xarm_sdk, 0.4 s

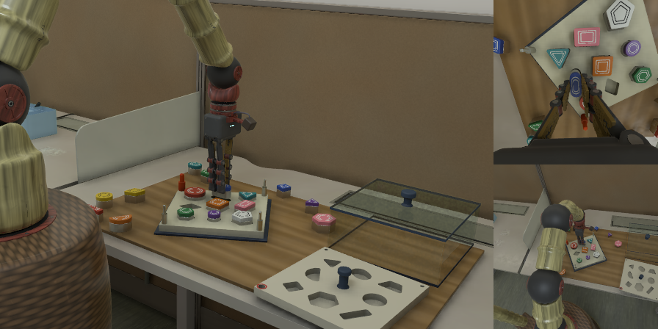R 615 238 73, 0 -1 -100, -94 -34 0, 23. Base. Camera -144 -891 564, 57 76 -31, 81 -58 4
arm.set_servo_cartesian([615.3, 238.0, 73.1, 179.9, -0.3, -70.2])
arm.set_gripper_position(146)
base.move(0.0, 0.0, 0.0)

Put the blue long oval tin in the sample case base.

arm.set_servo_cartesian([614.6, 238.0, 64.0, 179.9, -0.3, -70.2])
arm.set_gripper_position(108)
base.move(0.2, -0.1, 0.0)
